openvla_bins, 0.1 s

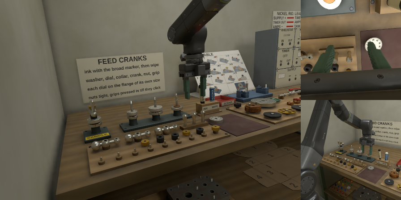R 173 -21 723, 8 97 22, 93 -16 34, 60. Camera 1129, -8 -97 -22

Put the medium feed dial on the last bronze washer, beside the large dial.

144 136 126 128 128 128 139
